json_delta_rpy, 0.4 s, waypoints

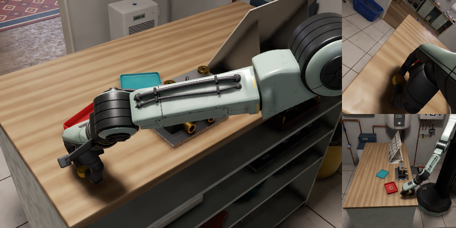R 674 338 22, 0 0 -100, 96 -27 0, 10, tips 22 35 129, 24 76 131, 8 53 77, -13 50 69. Camera 208 685 628, 45 -64 -62, -81 -58 2

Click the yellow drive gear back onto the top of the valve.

{"arm": {"position": {"x": -8.2, "y": -42.5, "z": 36.2}, "rotation": {"roll": 0.0, "pitch": 0.1, "yaw": 0.0}, "grip": 0.00, "thumb": {"thumb_x": 1.7, "thumb_y": 10.6, "thumb_z": -5.0}, "index": {"index_x": 2.0, "index_y": -11.8, "index_z": -5.0}, "middle": {"middle_x": 0.0, "middle_y": 1.5, "middle_z": -1.2}, "ring": {"ring_x": 0.0, "ring_y": 0.6, "ring_z": -1.3}}}
